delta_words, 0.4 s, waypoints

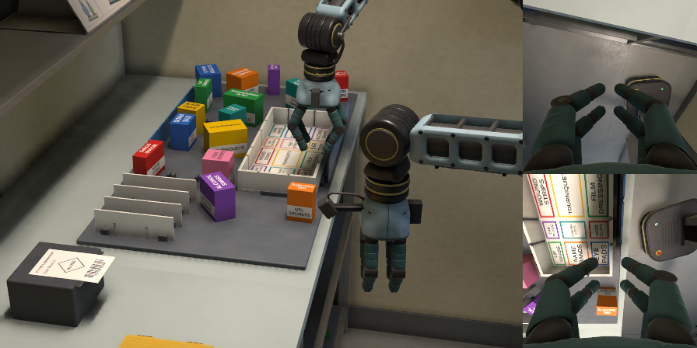R 111 694 1537, 0 100 0, 98 0 -20, 30, tips 19 -23 131, 19 23 131, -19 23 131, -19 -23 131. L 170 675 1026, 0 100 0, 3 0 100, 11, tips 19 14 131, 19 -14 131, -19 -14 131, -19 14 131. Base. Camera 810, 0 45 89, 100 0 0

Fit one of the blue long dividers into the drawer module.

R left 1 down 27 away 1 open 1t500500500i500500500m500500500r500500500 L right 0 open 1t500500500i500500500m500500500r500500500
